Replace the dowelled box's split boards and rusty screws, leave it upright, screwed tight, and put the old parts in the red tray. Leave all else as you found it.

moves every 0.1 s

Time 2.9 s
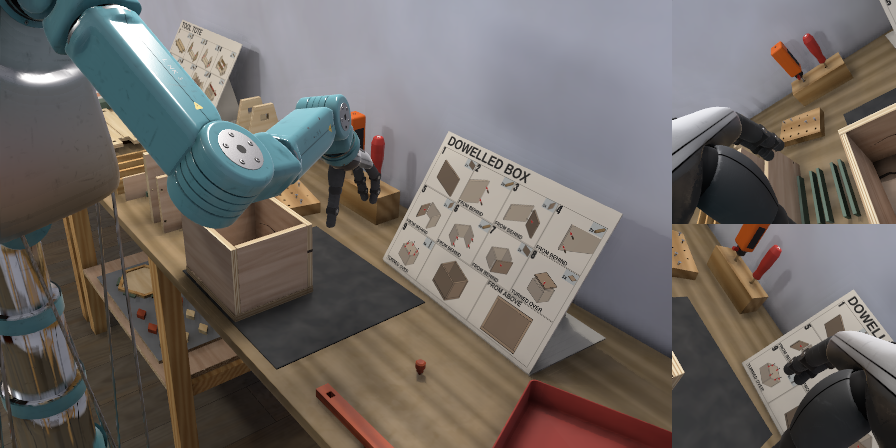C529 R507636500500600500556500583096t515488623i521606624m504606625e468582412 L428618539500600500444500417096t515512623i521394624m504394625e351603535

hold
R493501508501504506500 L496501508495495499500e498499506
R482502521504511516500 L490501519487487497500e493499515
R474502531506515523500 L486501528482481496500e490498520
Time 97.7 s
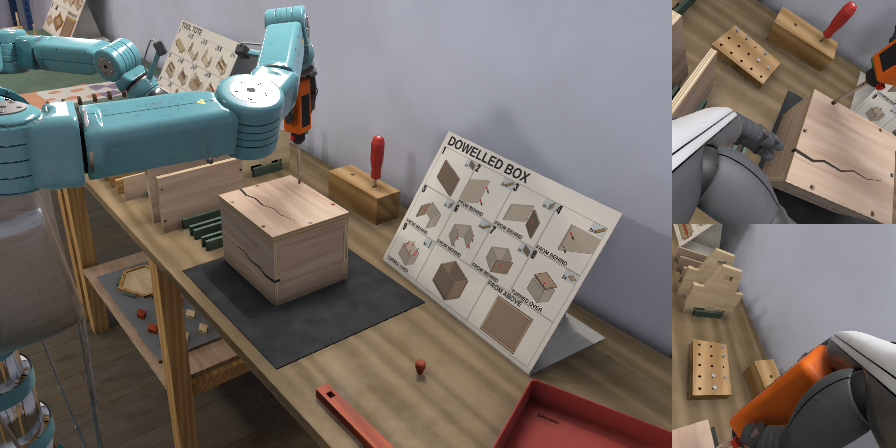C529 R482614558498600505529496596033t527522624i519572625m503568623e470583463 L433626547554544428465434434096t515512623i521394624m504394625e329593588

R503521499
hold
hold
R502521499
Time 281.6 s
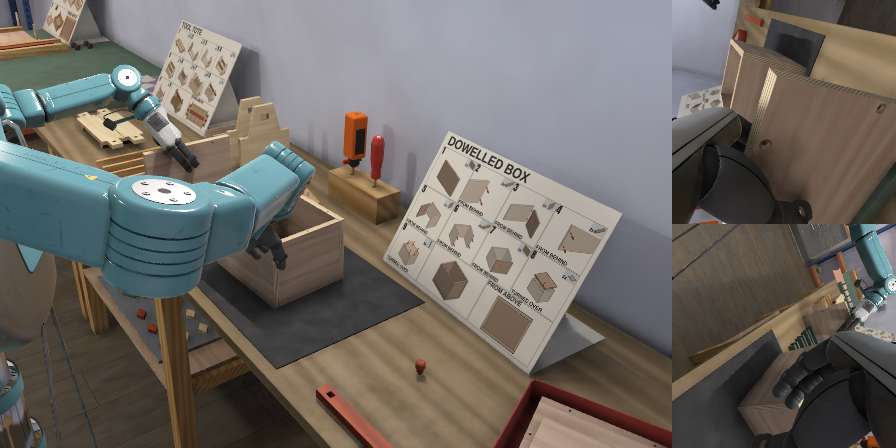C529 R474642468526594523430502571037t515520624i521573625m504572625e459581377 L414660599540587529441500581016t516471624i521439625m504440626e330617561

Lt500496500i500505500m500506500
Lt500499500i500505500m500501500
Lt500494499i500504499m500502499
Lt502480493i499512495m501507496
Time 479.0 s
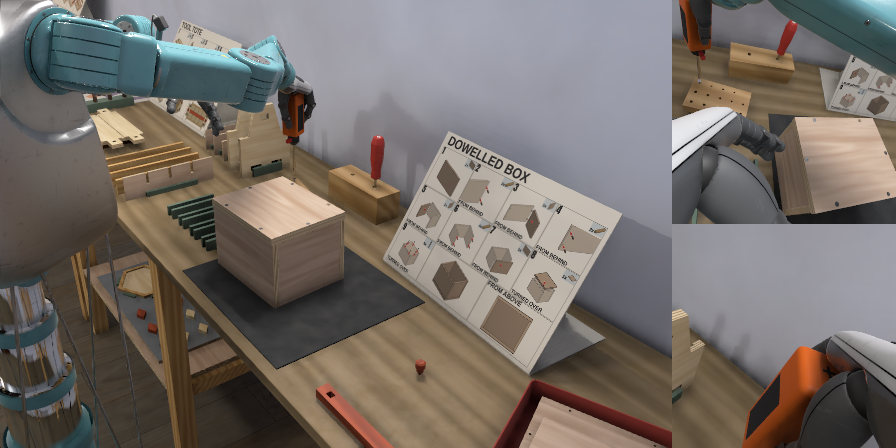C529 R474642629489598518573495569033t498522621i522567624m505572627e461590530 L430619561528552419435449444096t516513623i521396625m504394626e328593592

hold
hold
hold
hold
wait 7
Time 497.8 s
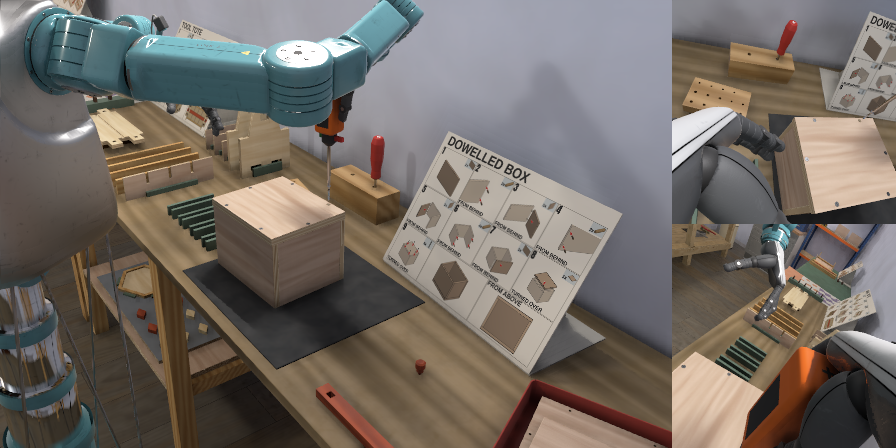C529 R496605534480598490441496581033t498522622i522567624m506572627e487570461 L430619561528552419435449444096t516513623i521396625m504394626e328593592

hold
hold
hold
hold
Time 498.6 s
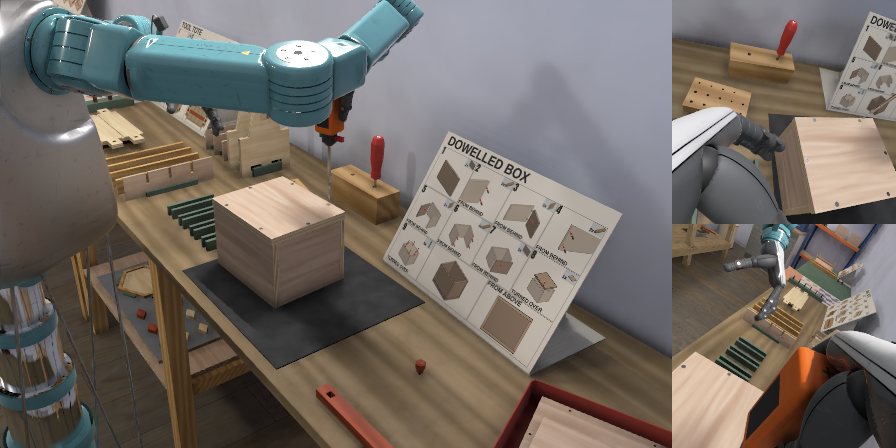C529 R496605534480598490441496581033t497522622i522567624m506572627e487570461 L430619561528552419435449444096t516513623i521396625m504394626e328593592

hold
hold
hold
hold
hold
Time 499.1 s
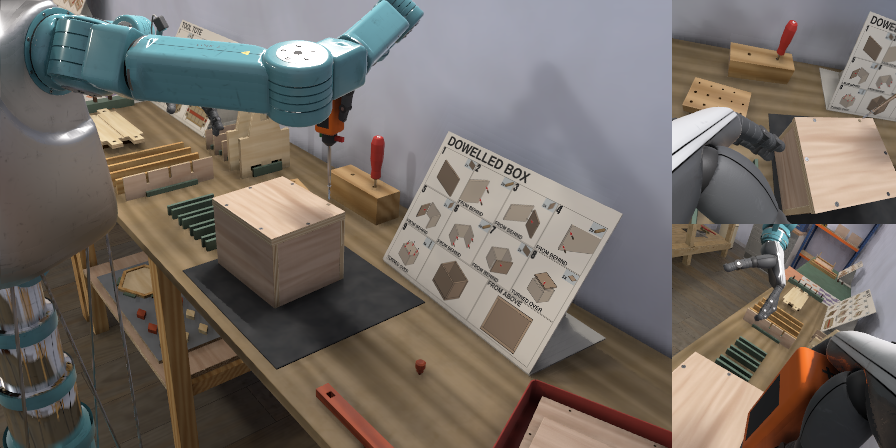C529 R496605534480598490441496581033t497522622i522567624m506572627e487570461 L430619561528552419435449444096t516513623i521396625m504394626e328593592

hold
hold
hold
hold
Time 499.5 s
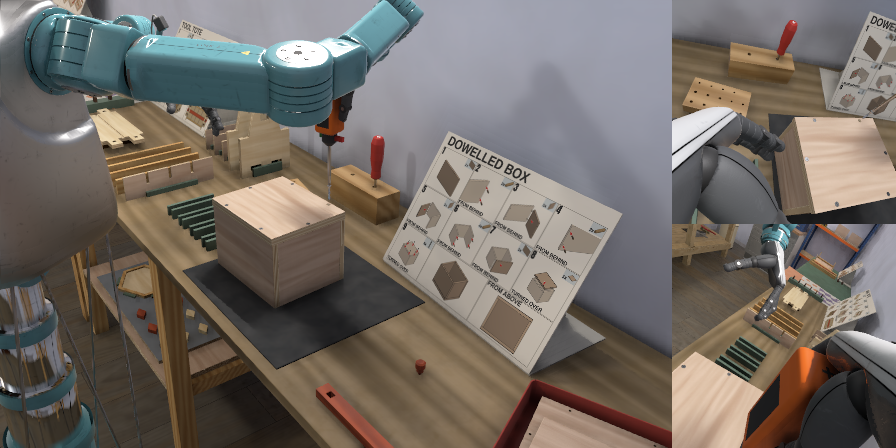C529 R496605534480598490441496581033t497522622i522567624m506572627e487570461 L430619561528552419435449444096t516513623i521396625m504394626e328593592

hold
hold
hold
hold
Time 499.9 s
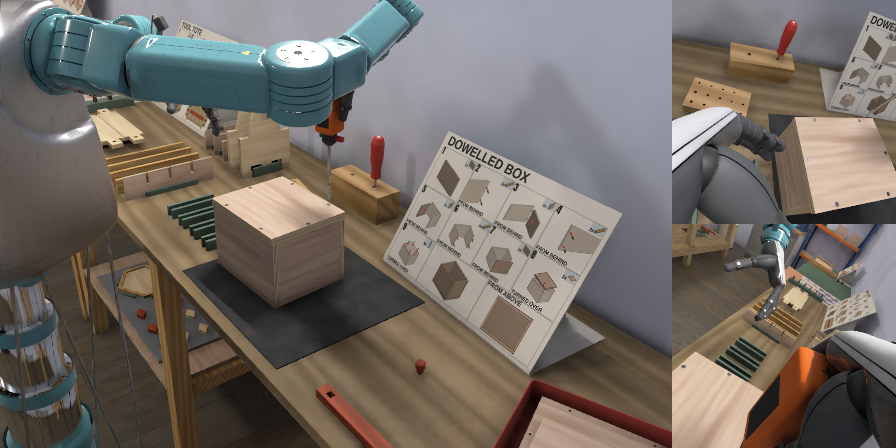C529 R496605534480598490441496581033t497522622i522567624m506572627e487570461 L430619561528552419435449444096t516513623i521396625m504394626e328593592

hold
hold
hold
hold
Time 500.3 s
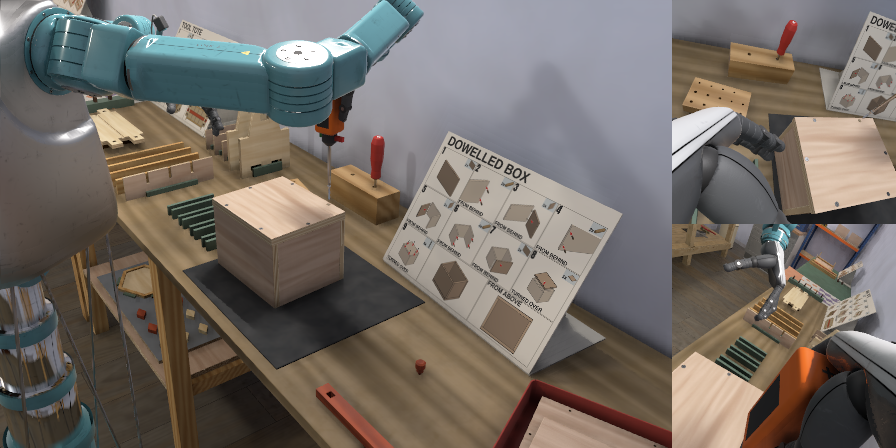C529 R496605534480598490441496581033t497522622i522567624m506572627e487570461 L430619561528552419435449444096t516513623i521396625m504394626e328593592

hold
hold
hold
hold
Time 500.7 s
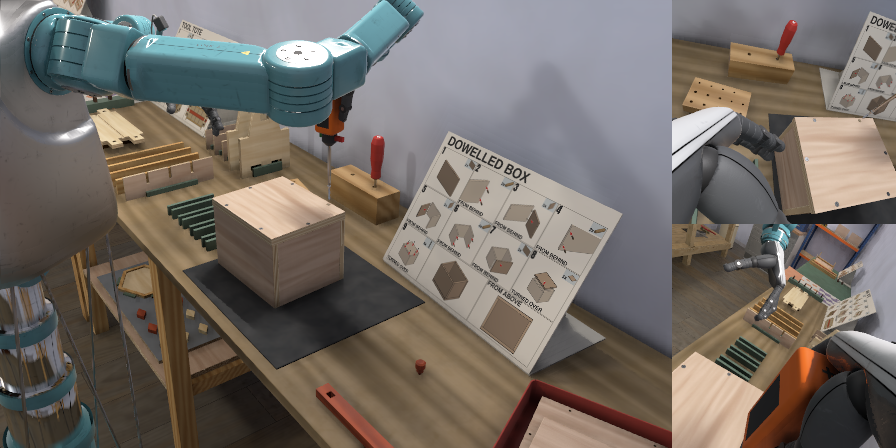C529 R496605534480598490441496581033t497522622i522567624m506572627e487570461 L430619561528552419435449444096t516513623i521396625m504394626e328593592

hold
hold
hold
hold
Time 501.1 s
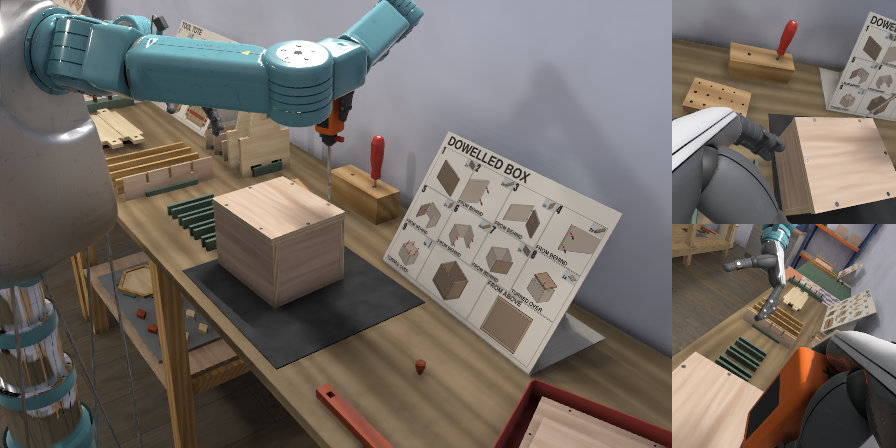C529 R496605534480598490441496581033t497522622i522567624m506572627e487570461 L430619561528552419435449444096t516513623i521396625m504394626e328593592

hold
hold
hold
hold
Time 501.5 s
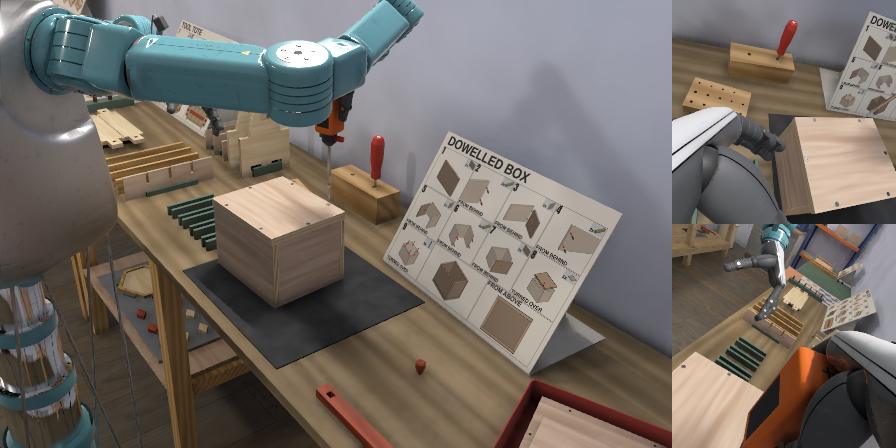C529 R496605534480598490441496581033t497522622i522567624m506572627e487570461 L430619561528552419435449444096t516513623i521396625m504394626e328593592

hold
hold
hold
hold
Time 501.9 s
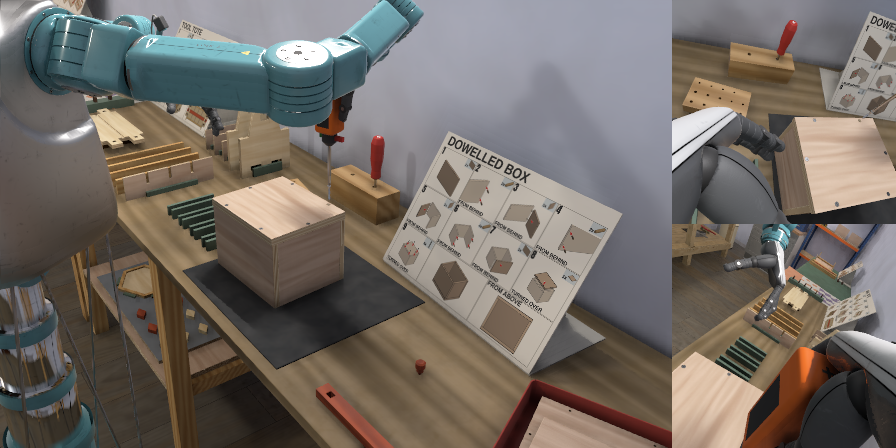C529 R496605534480598490441496581033t497522622i522567624m506572627e487570461 L430619561528552419435449444096t516513623i521396625m504394626e328593592

hold
hold
hold
hold
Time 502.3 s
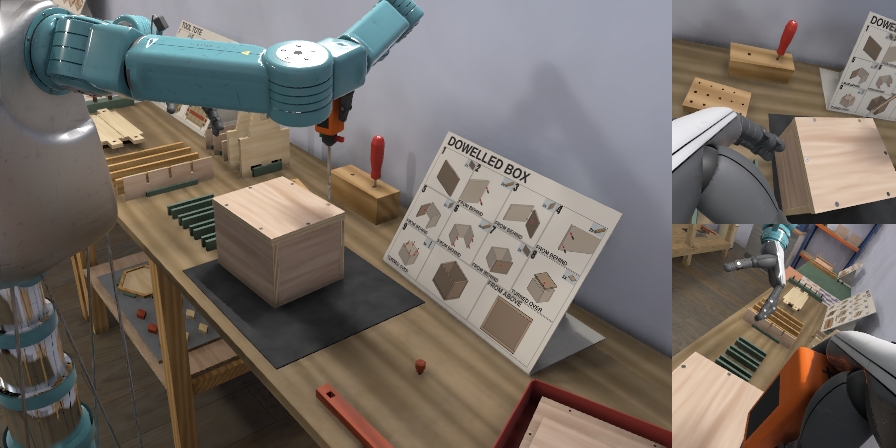C529 R496605534480598490441496581033t497522622i522567624m506572627e487570461 L430619561528552419435449444096t516513623i521396625m504394626e328593592

hold
hold
hold
hold
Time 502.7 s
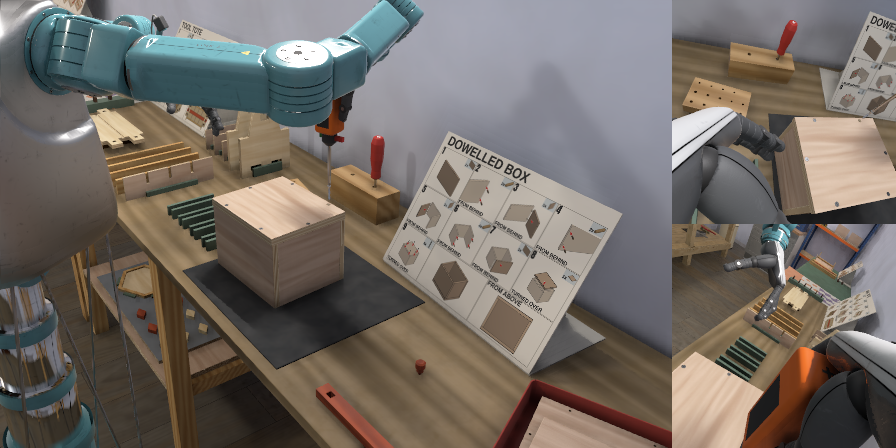C529 R496605534480598490441496581033t497522622i522567624m506572627e487570461 L430619561528552419435449444096t516513623i521396625m504394626e328593592

Rt513534490
hold
R499501499501500500500
R499503498
R499505498501500500500
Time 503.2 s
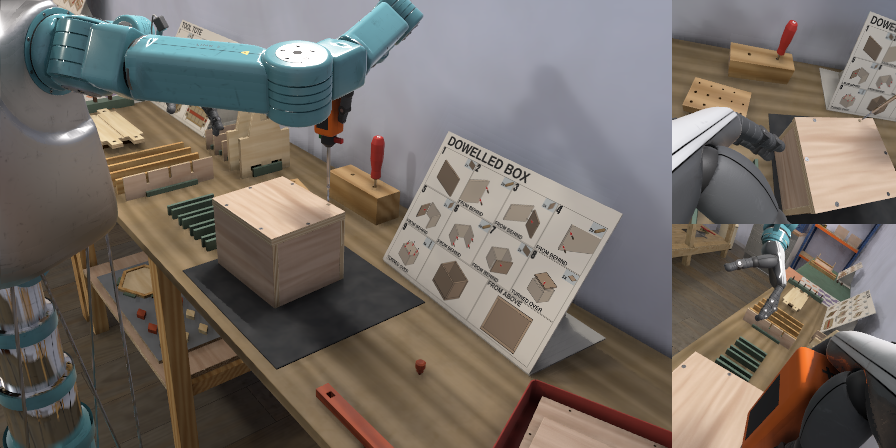C529 R496605533480598491441496581033t498522622i522567624m506572627e487570460 L430619561528552419435449444096t516513623i521396625m504394626e328593592

R500507499
R500510500
R500511501
R500511501
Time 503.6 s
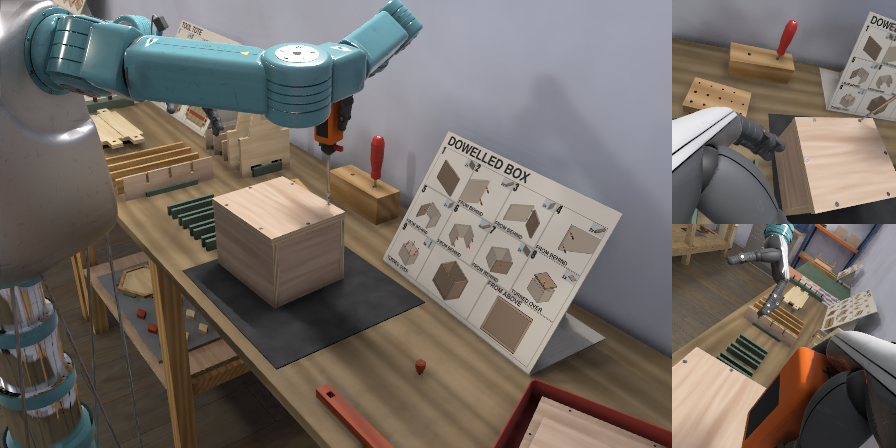C529 R496609533480598492441495581033t498522622i522567624m506572627e487570459 L430619561528552419435449444096t516513623i521396625m504394626e328593592

R500511500
R500507500
R500505500
hold
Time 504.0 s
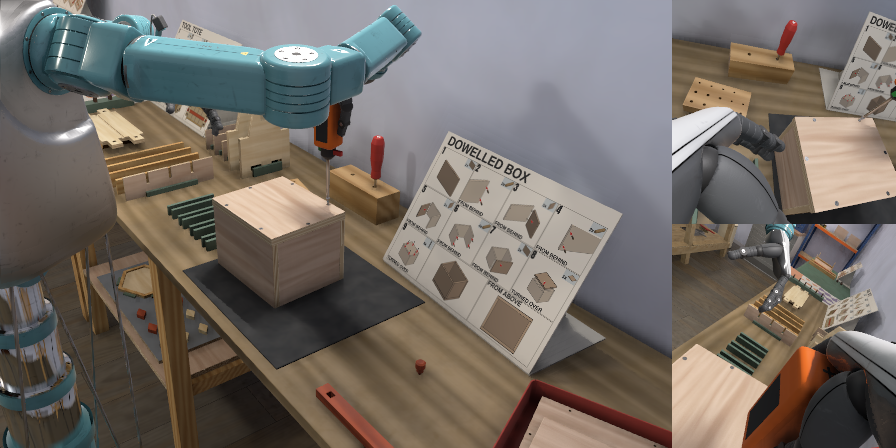C529 R496612533480598492442495581033t498522622i522567624m506572627e487571459 L430618561528552419435449444096t516513623i521396625m504394626e328593592

hold
hold
hold
hold
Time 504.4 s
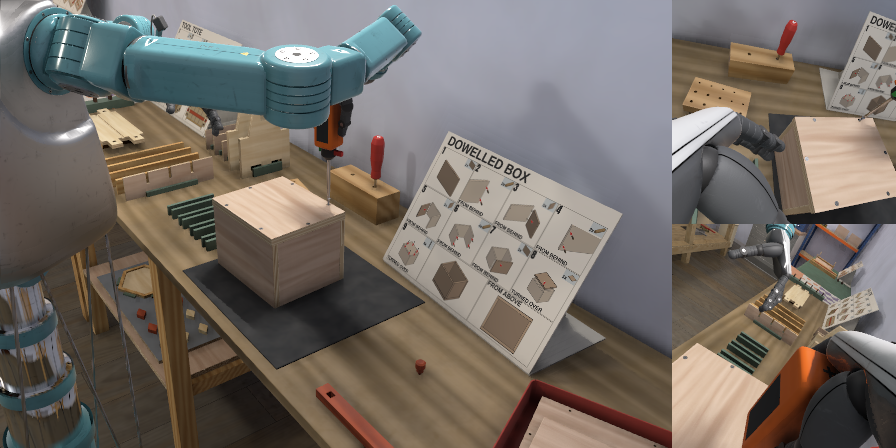C529 R496612533481598492441495581033t498522622i522567624m506572627e487571459 L430618561528552419435449444096t516513623i521396625m504394626e328593592

R500506500
R500509500
R500512500
R500515500
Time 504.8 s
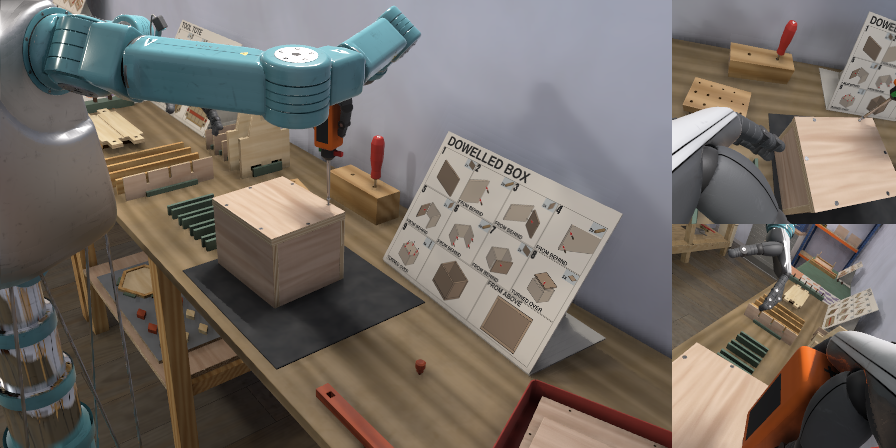C529 R496612534481598492441495581032t498522622i522567624m506572627e487571459 L430618561528552419435449444096t516513623i521396625m504394626e328593592

R501516500t519536489i498486496m499480492
R501517499
R501518499
R500518499
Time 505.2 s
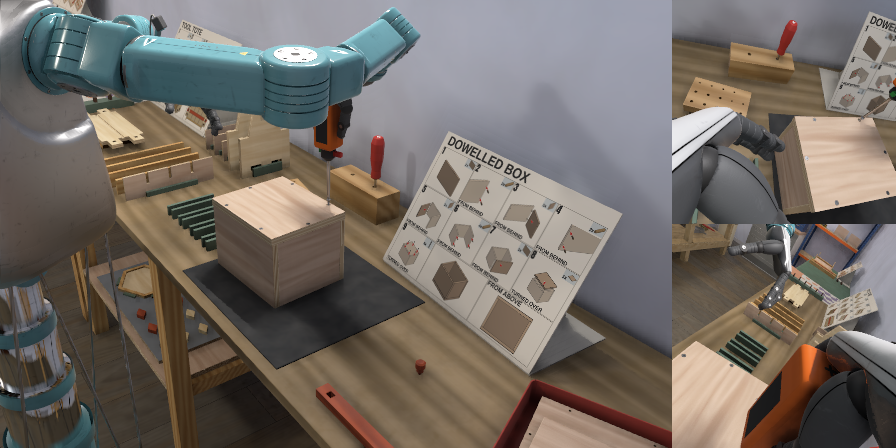C529 R496613534482598493441495581033t500521622i521568624m506572627e487571459 L430618561528552419435449444096t516513623i521396625m504394626e328593592

R500519499
hold
R501519499
R501519499
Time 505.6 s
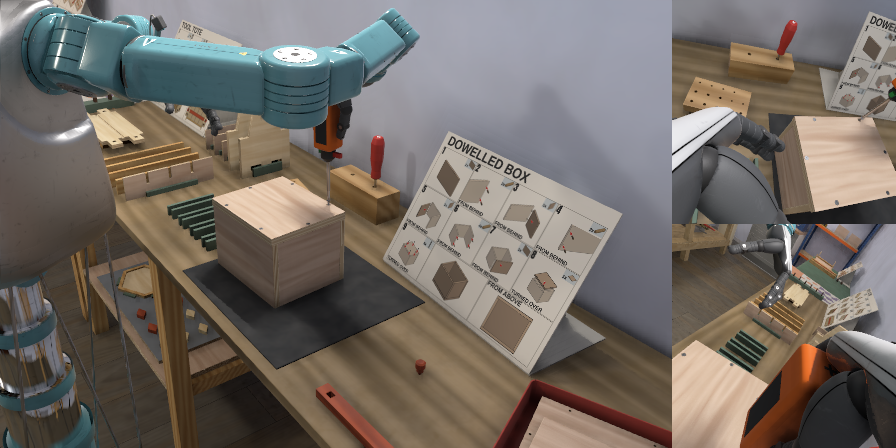C529 R496613534482598493441495581033t501521622i521568624m506572627e487571459 L429618561528552419435449444096t516513623i521396625m504394626e328593592

hold
R500519499
R501519499
R501519499
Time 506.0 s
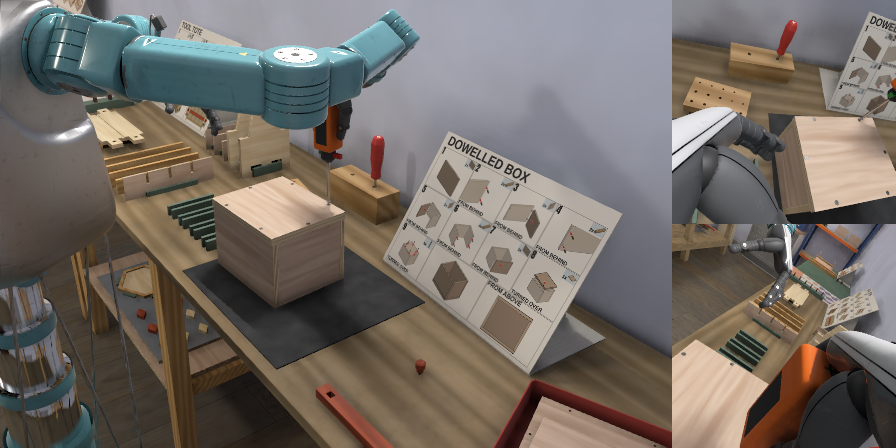C529 R496613534482598493441495581033t501521622i521568624m506572627e487571459 L429618561528552419435449444096t516513623i521396625m504394626e328593592

hold
R500519499
R500519498
R501519498
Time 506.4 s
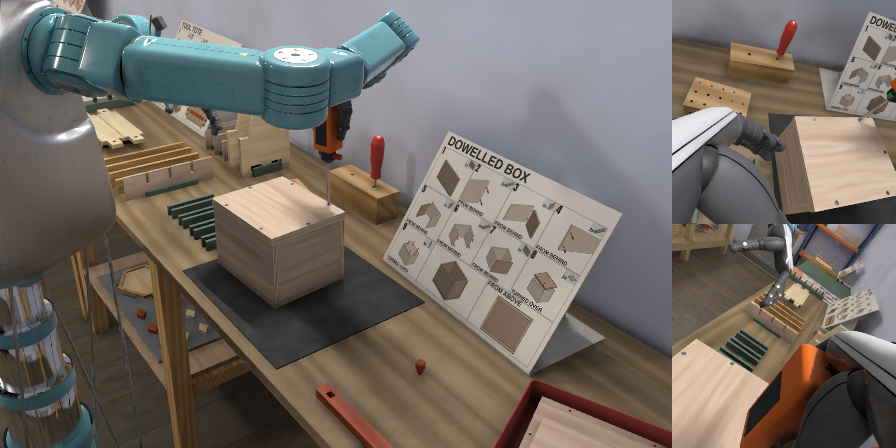C529 R496614534482598493441495581033t501521622i521568624m506572627e487571459 L429618561528552419435449444096t516513623i521396625m504394626e328593592

R501519499
hold
R500519499
R500519499
